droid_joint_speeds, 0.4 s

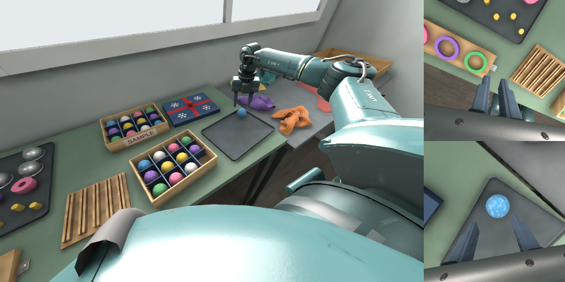R joints 87 58 -89 69 -91 89 -135, 528 -442 81, -1 0 -100, -56 -83 1, 52. L joints 125 78 -105 112 -76 105 -126, 370 379 224, 0 0 -100, 33 -94 0, 15. Torso joints 411. Base. Head -29 48. Camera 98 -39 457, 58 -33 -74, -49 -87 0

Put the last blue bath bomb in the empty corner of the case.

[-0.01, -0.03, 0.01, -0.14, 0.00, 0.00, -0.11, 0.53, 0.00, 0.00, 0.00, 0.00, 0.00, 0.00, 0.00, 0.87, 0.000, 0.000, 0.000, 0.000, 0.00, 0.00]
